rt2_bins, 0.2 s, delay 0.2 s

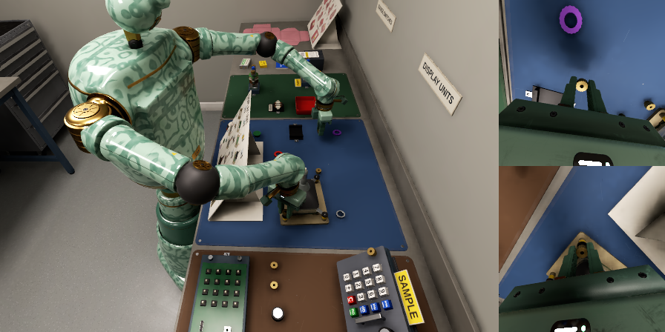R 498 -95 63, 0 0 -100, -94 34 0, 20. L 543 365 55, 0 1 -100, 35 -94 -1, 20. Base. Camera 597 -643 848, -25 65 -71, 95 31 -5

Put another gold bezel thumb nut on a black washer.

0 128 128 128 128 128 128 223 131 94 134 127 127 136 226 128 128 128
